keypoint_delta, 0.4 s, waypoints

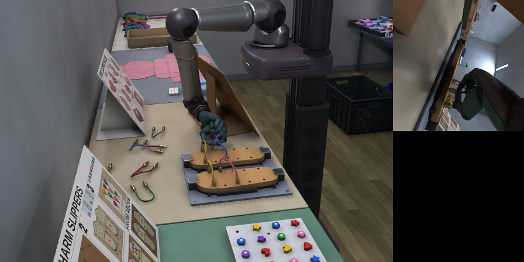R 24 631 1255, -25 38 -89, 95 -8 -30, 0, tips 18 37 105, 19 50 107, 7 44 64, -10 41 57, -22 41 52. Base. Camera 689, -2 42 91, 100 4 0

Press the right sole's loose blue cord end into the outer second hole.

R500507500500499500500499500t502519488i504482486m500501499r500502499l500500499 B500500500
